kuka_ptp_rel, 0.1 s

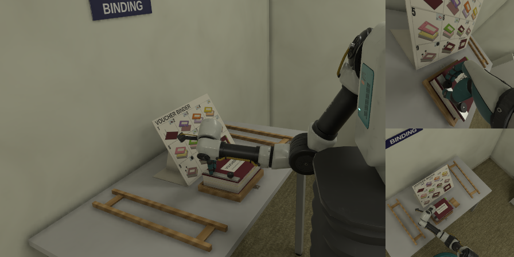R joints 20 13 76 -24 -89 79, 474 -433 97, 0 0 -100, 10 -99 0, 28, tips 16 25 124, 24 69 126, 6 68 125, -10 43 56, -22 41 51. Torso joints 434. Base. Camera 235 659 696, 25 -90 -36, -97 -23 -9

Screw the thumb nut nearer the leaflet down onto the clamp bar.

PTP_REL {A1 -3.23, A2 2.83, A3 4.06, A4 6.58, A5 4.99, A6 -9.85}
GRIP(30.1)
SET_little({little_x 0.0, little_y -0.6, little_z 1.7})
